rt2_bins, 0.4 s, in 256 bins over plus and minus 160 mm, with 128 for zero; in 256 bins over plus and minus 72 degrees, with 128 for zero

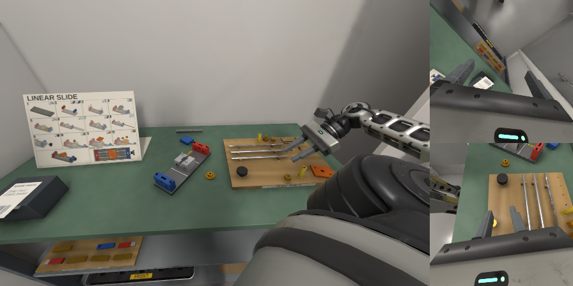R 202 -514 120, 47 57 -68, 84 -51 15, 36. L 420 262 301, 0 0 -100, 0 100 0, 110. Base. Head -43 36. Camera 104 -60 443, 59 -55 -59, -68 -73 0

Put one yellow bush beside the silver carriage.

0 77 85 121 150 127 118 172 128 128 128 128 128 128 0 128 128 128 128 128
